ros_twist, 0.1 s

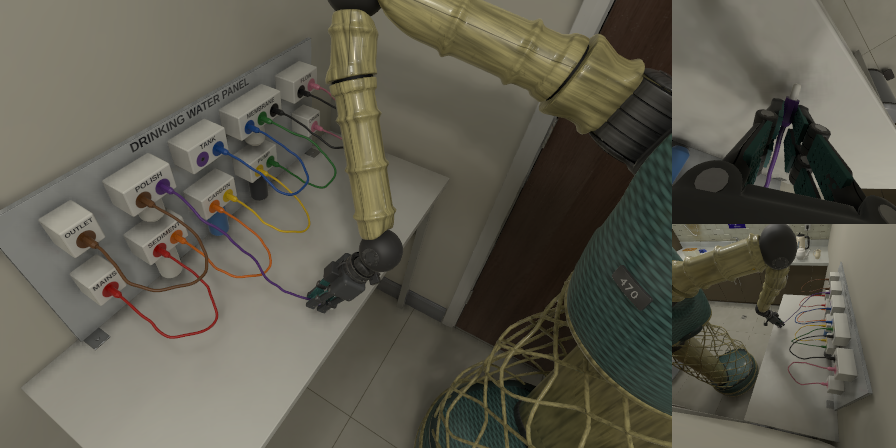R 584 -287 51, 51 -14 -85, 24 97 -1, 13. Base. Camera 683 231 867, -17 -67 -72, -98 20 4

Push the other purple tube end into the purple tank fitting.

twist: {linear: {x: -0.018, y: -0.030, z: 0.160}, angular: {x: -0.03, y: 0.22, z: 0.90}}
gripper: {position: 0.000}
cmd_vel: {linear: {x: 0.000, y: 0.000}, angular: {z: 0.00}}
